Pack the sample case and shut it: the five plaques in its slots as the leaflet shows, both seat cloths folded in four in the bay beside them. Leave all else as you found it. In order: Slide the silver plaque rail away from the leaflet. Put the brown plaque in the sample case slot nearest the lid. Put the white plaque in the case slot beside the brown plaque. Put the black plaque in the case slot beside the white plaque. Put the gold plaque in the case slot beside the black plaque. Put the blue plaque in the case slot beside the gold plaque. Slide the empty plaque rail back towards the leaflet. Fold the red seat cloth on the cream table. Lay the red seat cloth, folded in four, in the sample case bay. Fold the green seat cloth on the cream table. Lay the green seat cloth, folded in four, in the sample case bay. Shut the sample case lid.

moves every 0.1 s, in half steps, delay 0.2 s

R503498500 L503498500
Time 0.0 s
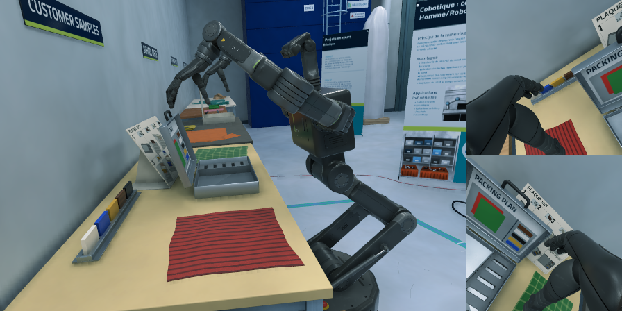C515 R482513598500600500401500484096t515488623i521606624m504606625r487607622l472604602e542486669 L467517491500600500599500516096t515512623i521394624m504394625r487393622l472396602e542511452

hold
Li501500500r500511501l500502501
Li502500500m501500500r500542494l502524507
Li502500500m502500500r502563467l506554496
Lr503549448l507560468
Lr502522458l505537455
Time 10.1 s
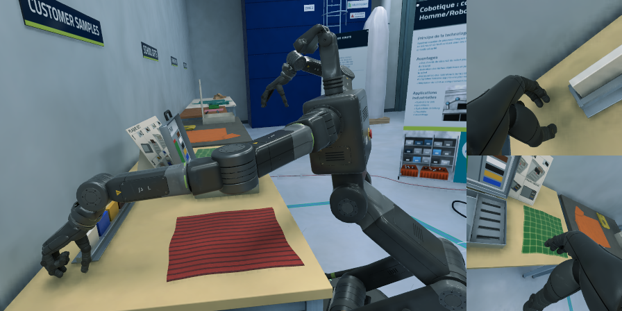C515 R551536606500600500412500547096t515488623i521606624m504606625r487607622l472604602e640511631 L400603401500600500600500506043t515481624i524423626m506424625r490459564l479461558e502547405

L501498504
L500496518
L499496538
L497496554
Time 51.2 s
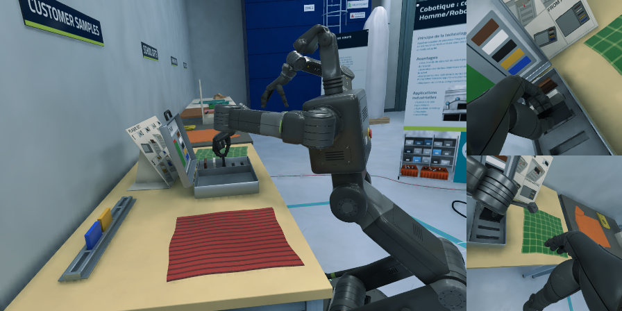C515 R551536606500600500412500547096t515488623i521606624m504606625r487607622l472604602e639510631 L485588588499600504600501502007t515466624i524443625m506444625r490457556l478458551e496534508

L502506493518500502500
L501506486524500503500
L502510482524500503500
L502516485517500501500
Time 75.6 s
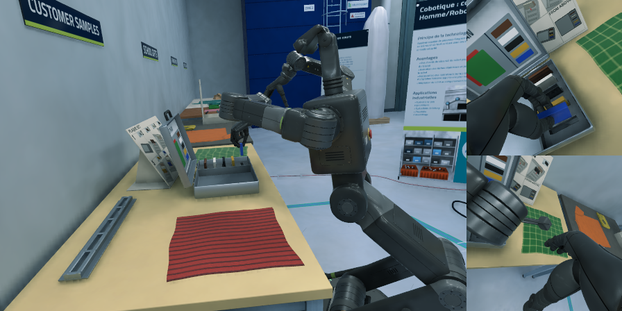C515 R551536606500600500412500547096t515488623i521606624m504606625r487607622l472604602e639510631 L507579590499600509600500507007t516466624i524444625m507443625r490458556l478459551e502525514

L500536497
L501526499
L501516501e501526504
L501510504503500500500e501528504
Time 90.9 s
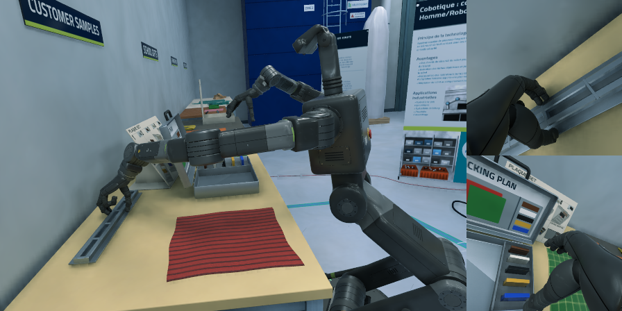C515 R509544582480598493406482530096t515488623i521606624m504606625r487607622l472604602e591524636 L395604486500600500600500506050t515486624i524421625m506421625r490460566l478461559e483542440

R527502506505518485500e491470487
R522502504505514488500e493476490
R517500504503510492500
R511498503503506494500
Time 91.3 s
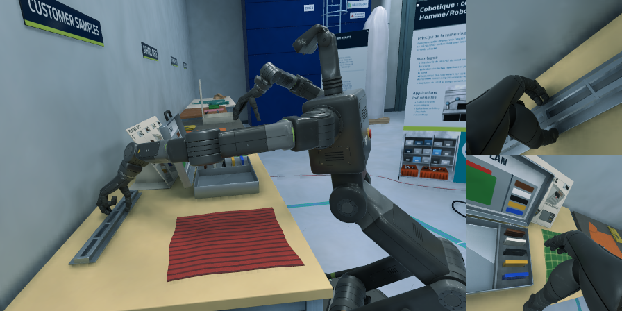C515 R516546582494600499411496545096t515488623i521606624m504606625r487607622l472604602e589517633 L395604486500600500600500506050t515486624i524421625m506421625r490460566l478461559e483542440

hold
R503498500
hold
hold
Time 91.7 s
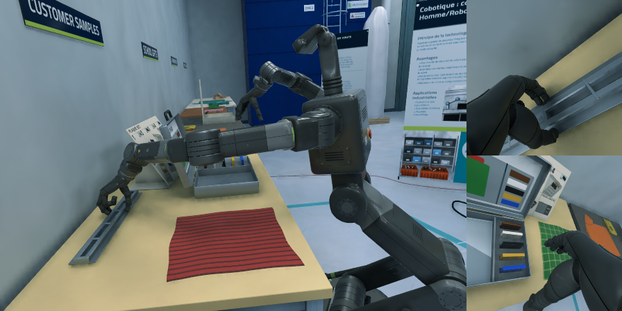C515 R518546583499600501413499550096t515488623i521606624m504606625r487607622l472604602e588514632 L395604486500600500600500506050t515486624i524421625m506421625r490460566l478461559e483542440

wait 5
R504498499i501500500r500495501
Rm501500500r500472499l501485506
Ri502500500m502500500r501440477l505454502
Rr502443452l507438477
Rr505469448l506455454
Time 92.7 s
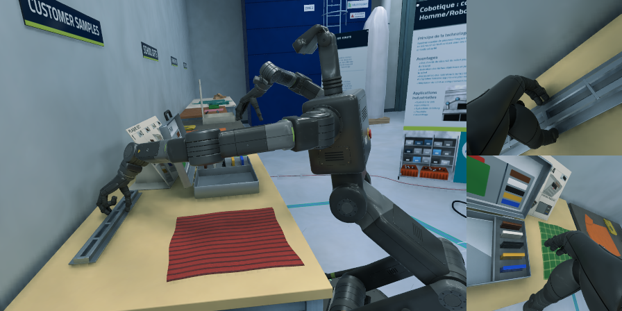C515 R519546583499600501413499550096t515488623i522605624m504606625r487596623l472601604e588514632 L395604486500600500600500506050t515486624i524421625m506421625r490460566l478461559e483542440

Rr502494470l504484459
Rr500500490l501499481
Rr500500498l501500497
R497502497t500504501i500493501m500496500r500500498l501500497 L503490500
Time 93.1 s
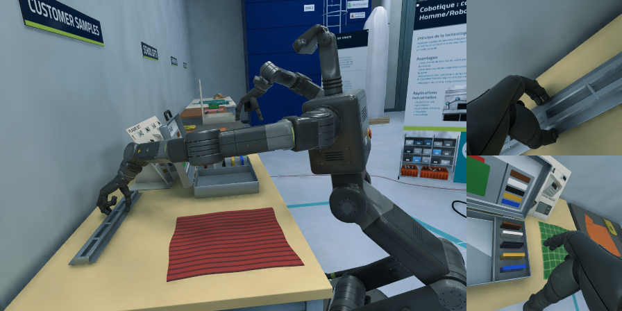C515 R519546583499600501413499550096t515488623i523606624m506606625r490540569l478538566e588514632 L395604486500600500600500506050t515486624i524421625m506421625r490460566l478461559e483542440

R487514485t500510501i500487501m500490500l500501497 L503472500
R470530470t500511501i501486501m500488500 L504450499t500495500i500504500m500505500
R453550454t500513500i501489500m500488500 L504436496500502500500t500494500i499503500m500503500
R441562440t500512500i500489500m500488500 L516430485500506500500t500499500i500501500m500501500e508464474
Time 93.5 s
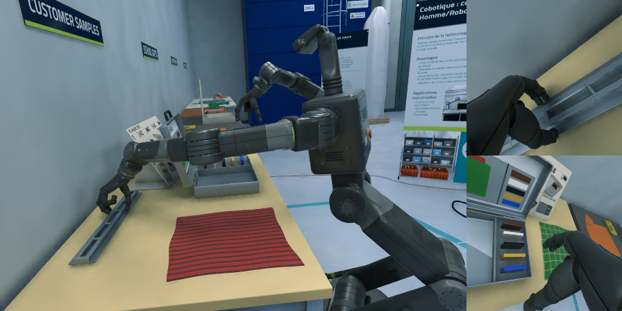C515 R517547582499600501413499550092t515493624i523598626m506602625r490540566l479539560e586514631 L395602486500600500600500507050t515486624i524421625m506421625r490460566l478461559e483542440

R434568433500500503500t500512500i500489500m500488500 L533428465500512500500t500498500i500501500m500502500e522466440
R434568433t500513500i500489500m501488500 L555428448500518500500t501487497i500507499m500507498r500499498l501500499e536472411
R437570433t500511500i500495500m501489500 L574434444500524500500t500499500i500501500m500501500r500499500l501500500e548486398
R435566434t500503500i500495500m500495500e424526442 L590440459500528500500i500500501m500499500r500500501e555490402
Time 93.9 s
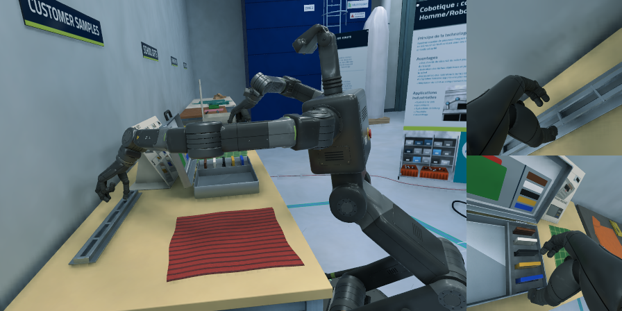C515 R506558571499600501413499550061t515508624i524582626m506586625r490540566l479539560e572517625 L397589483499600500600501503043t515482624i524423625m506424625r490460566l478461559e485535434

R437568436t500502500m500496500e428528438 L607456484500530500500i500498501e554496414
R442560445e439528442 L614470507500530500500e552498429
R456548457t501512498i499494499m500493498r500500498l500500498e453526451 L618482526500530500500
R472530472t500502500i500500499m500499500r500500501l501500500 L617488537500528500500
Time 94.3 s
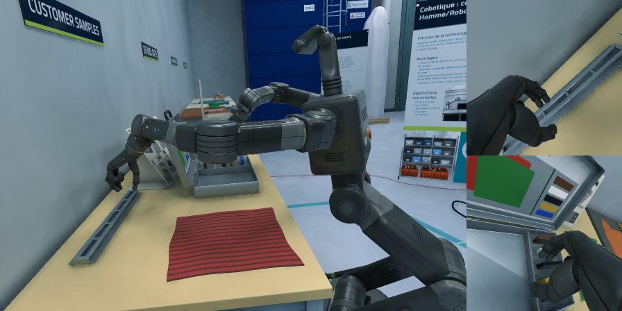C515 R492572558499600501413498550044t515517624i524575626m506576625r490540566l479539560e556523614 L413578474499600500599501485039t515480624i524425626m506426625r490460566l479461559e495533414

R488512487i500502500m500501500r500500501 L615494544500528500500
Rm500503501l500500501 L615498547501526499500
R501498501 L612498547501526499500
L603498542500524497500
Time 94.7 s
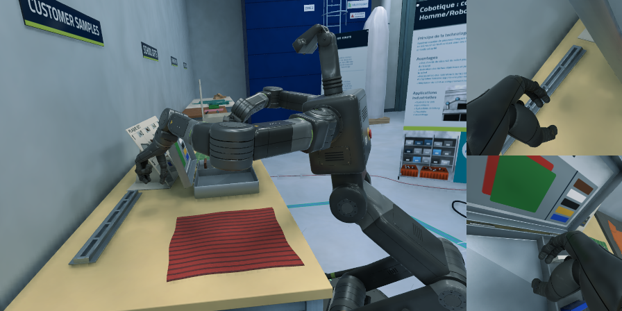C515 R486580551498600501413498550037t515521624i524573625m507573625r490540566l479539559e549527607 L436576480498600500594502467040t515481624i524425626m506426625r490460566l479461559e502534404

L579498534499518499500
L555500523499512499500
L528500513
hold
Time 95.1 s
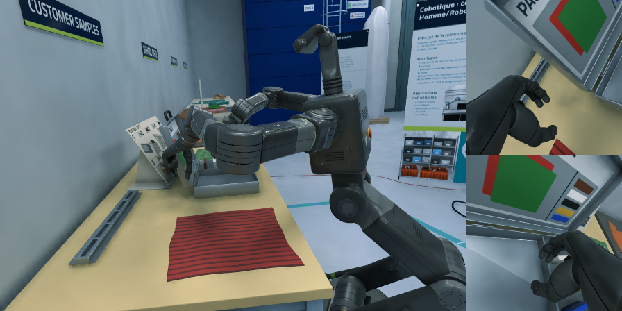C515 R485580551498600501413498550040t515519624i524574625m506574625r490540566l478539560e549527607 L455576487498600501588502452040t515481624i524425626m506426625r490460566l479461559e505535401

hold
hold
L503496500
hold
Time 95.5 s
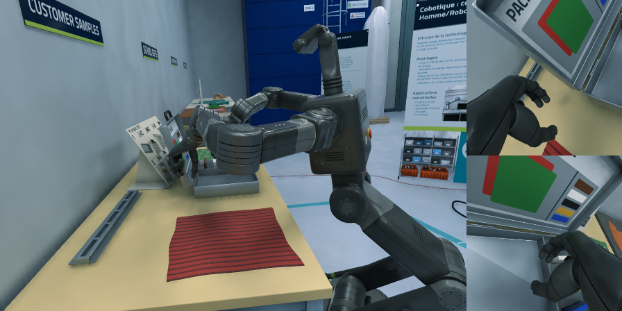C515 R485580551498600501413498550040t515519624i524574625m506574625r490540566l478539560e549527607 L458576489498600501587502450040t515481624i524425626m506426625r490460566l479461559e505535401

L503496503
L503496506
hold
hold
L503496500
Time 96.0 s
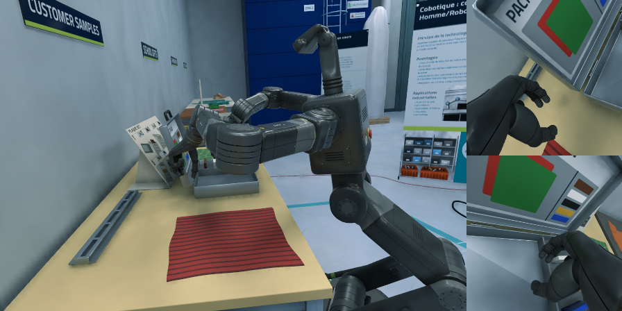C515 R485580551498600501413498550040t515519624i524574625m506574625r490540566l478539560e549527607 L458576489499600501587502450040t515481624i524425626m506426625r490460566l479461559e505535402

hold
B500500502
B498500509
B495501521
B492502535
L506496497501500501500 B490503548
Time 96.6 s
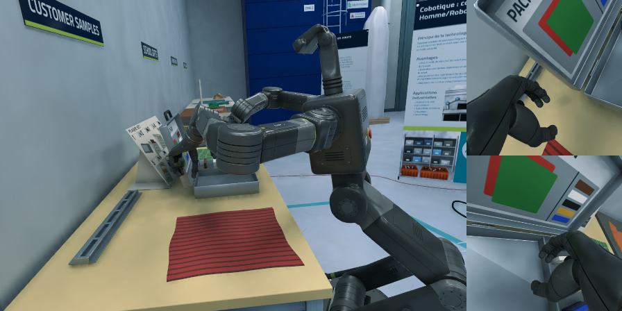C515 R485580550498600501413498549040t515519624i524574625m506574625r490540566l478539560e549527606 L458576488499600501587501451040t515481624i524425626m506426625r490460566l479461559e506535401

B488504558
B486504566
B485504571
B484504575
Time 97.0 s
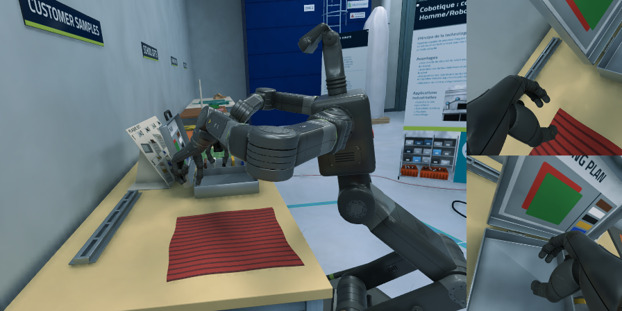C515 R483580532498600501407498537040t515519624i524574625m506574625r490540566l478539560e538527596 L465576466498600501593502463040t515481624i524425626m506426625r490460566l479461559e524535386

B484504575
B484503575
B485503570
B486503563
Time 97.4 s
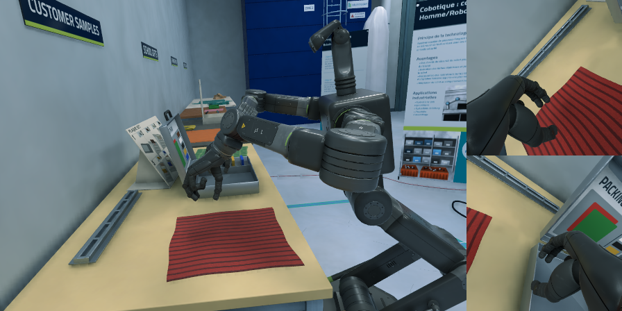C515 R485580501498600500401498515040t515519624i524574625m506574625r490540566l478539560e525527576 L482576433498600500599502484040t515481624i524425626m506426625r490460566l479461559e557535368

B488503554
B491503542
B494502531
B497501517
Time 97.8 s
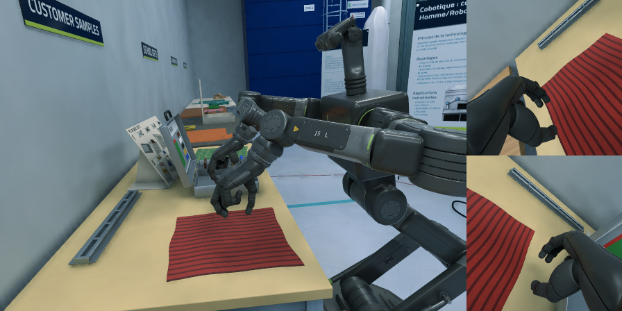C515 R493580476498600500400498496040t515519624i524574625m506574625r490540566l478539560e518527557 L503576409498600500600502503040t515481624i524425626m506426625r490460566l479461559e588535359

hold
hold
hold
hold
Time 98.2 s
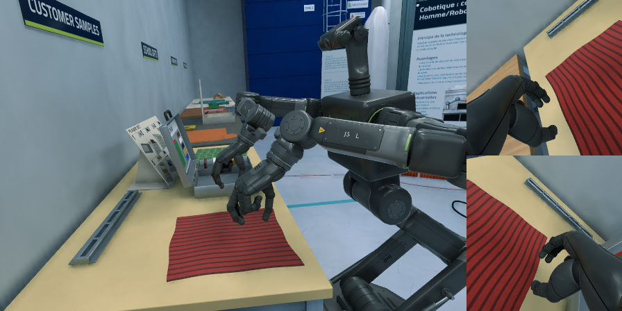C515 R496580468498600500401498490040t515519624i524574625m506574625r490540566l478539560e516527550 L510576402498600500600502510040t515481624i524425626m506426625r490460566l479461559e599535357

hold
R486504499 L487504501
R469512498 L468514497
R459520499 L445526493
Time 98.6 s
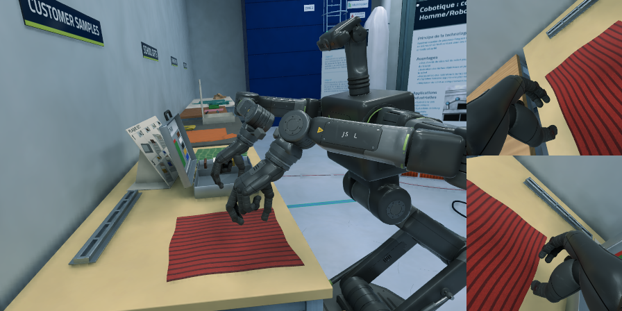C515 R496580468498600500400498490040t515519624i524574625m506574625r490540566l478539560e516527550 L509576402498600500600502510040t515481624i524425626m506426625r490460566l479461559e598535357

R463516498 L433530491
R477510499 L439526493
L458518495
L482508498
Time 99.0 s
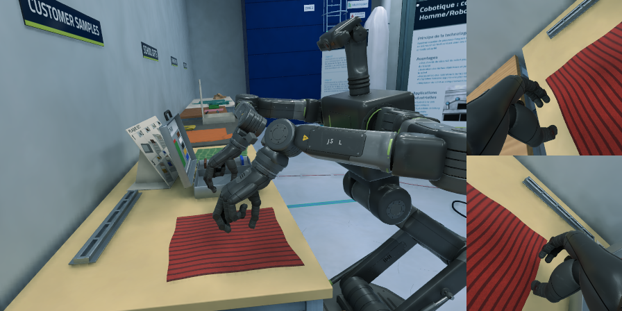C515 R489583467498600500400498490040t515519624i524574625m506574625r490540566l478539560e515529550 L500581400498600500600502509040t515481624i524425626m506426625r490460566l479461559e591535359

hold
hold
hold
hold
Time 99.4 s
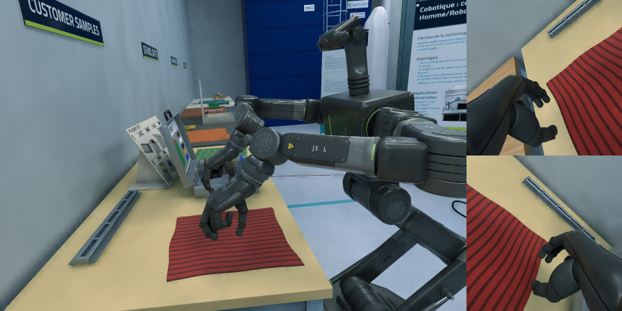C515 R488584467498600500400498490040t515519624i524574625m506574625r490540566l478539560e515530550 L494583399498600500600502509040t515481624i524425626m506426625r490460566l479461559e587536360

R501512504 L500512506
R502530509 L499530511
R502556511e497526503 L500556518
R501572516 L500570521e487514504
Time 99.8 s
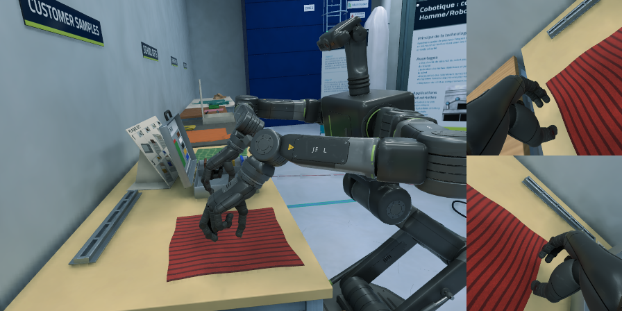C515 R488585467498600500400498490040t515519624i524574625m506574625r490540566l478539560e515530550 L494585400498600500600502510040t515481624i524425626m506426625r490460566l479461559e587536360

R501574513 L500574518
R502564509500500500500 L501564513
R504550504 L503550506
R501534501 L503532503
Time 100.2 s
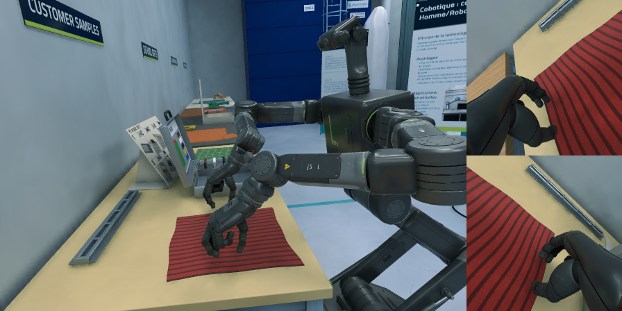C515 R487598470498600500400498490040t515519624i524574625m506574625r490540566l478539560e515536551 L494599403498600500600502509040t515481624i524425626m506426625r490460566l479461559e584539360

R501522501 L501520501
R501514501t500504500i500497500m500497500 L501514501t500496500i500504500m500502501
R501508501t500506500i500495500m500495500 L501508501t500494500i500506500m500504501
Ri500495500m500495500 Li500506500m500505500
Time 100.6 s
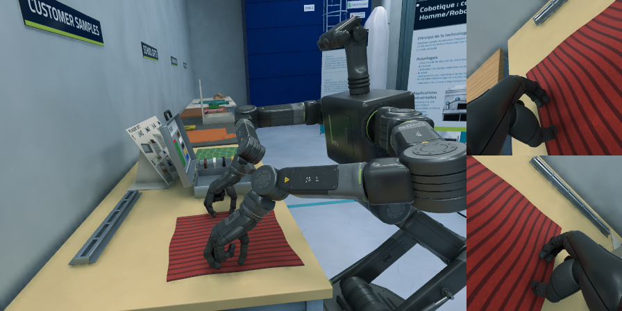C515 R488605470498600500400498490040t515519624i524574625m506574625r490540566l478539560e515541551 L494605403498600500600502509041t515481624i524425626m506426625r490460566l479461559e583542361

Rt500505500i500495500m500495500 Lt501494500i500507500m500506500
Rt500505500i500495500m500495500 Lt501495500i500507500m500506500
Ri500495500m500495500 Lt501495500i500507500m500505500
Rt501505500i500495500m500495500 Lt501495500i500507500m500506500
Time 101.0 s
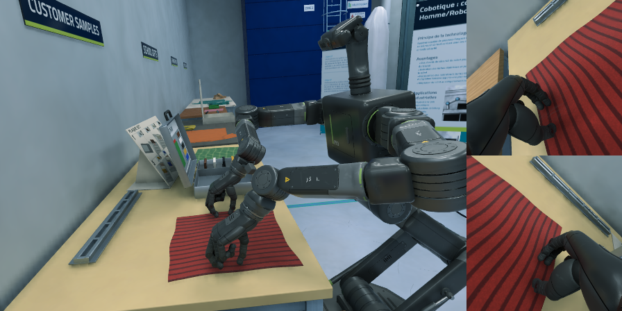C515 R488605469498600500400498490029t515523625i524568625m506568625r490540566l478539560e515542550 L494605404498600500600502509029t514477625i524434626m506432626r490460566l479461559e583542361

Rt501506500i500495500m500495500 Lt501494500i500507500m500506500
Ri500495500m500495500 Lt501494500i500507500m500506500
Rt500506500i500495500m500494500 Lt500493499i500507499m500506499
Rt500506500i500494500m500494500 Lt500493499i500508499m500506499
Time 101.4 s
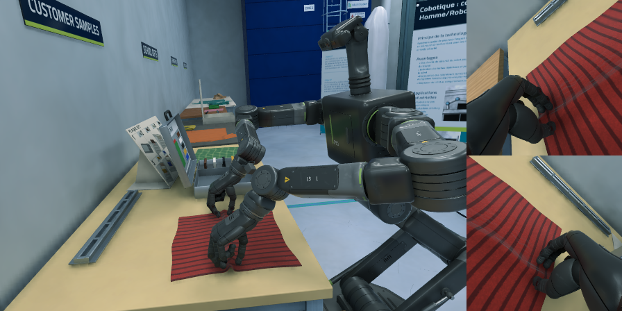C515 R488605469498600500400498490019t515527625i524562626m506562626r490540566l478539560e515542550 L494605404498600500600502509017t515473625i524443626m506439626r490460566l479461559e583542361

Rt500506500i500494500m500494500 Li500507499m500506500
Rt500507500i500494500m500494500 L501506499t501495500m500505500
Rt500507499i500494499m500494499 Lt501495500i499504499m500505500
Rt500502499i500494499m500493499 L503506500t501499500m500505500
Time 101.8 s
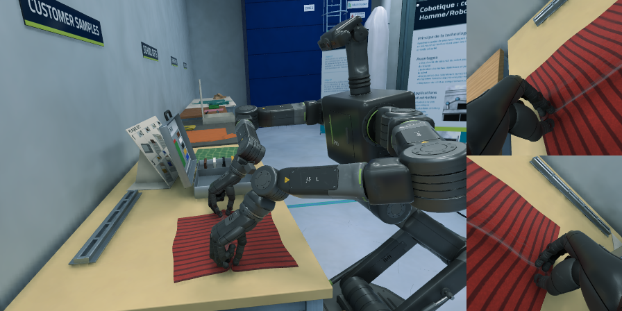C515 R488605469498600500400498490009t515531625i524555626m507556626r490540566l478539560e515542550 L494605404498600500600502509007t514469624i525450626m506445625r490460566l479461559e583542361

Rt500504499i500496499m500497499 Lm500505500
Rt501513496i498495498m499494497r500500499l500500499 Lt501491498i499504498m500502498r500500499
Rt502523492i497492496m498491494r500500497l501500497 Lt502481495i497508497m499506496r500500497l500499498
Rt503529489i496489495m498488493 Lt503472490i496511495m499510494l500500497
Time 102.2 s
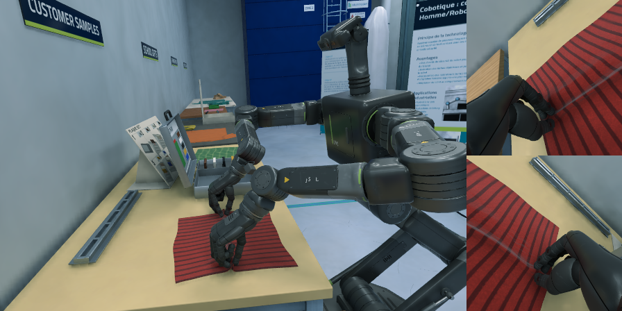C515 R487605469498600499400498490003t515533625i524550625m507552626r490540566l478539560e515542550 L493605404497600500600503509003t514470625i524453625m506451626r490460566l479461559e583542361

R503494506t503525490r500500497l501501497 L504494499t504470489i495511495m499511494r500500497
R503474506t503524490r500500497 L503474500r500500497l501500498
R501444504l500500498e500466503 L503446500t503472489i494510495r500500497l501499498
R504416502r500500497l500500498e501450501 L506416503t503479490r500500497l501499498
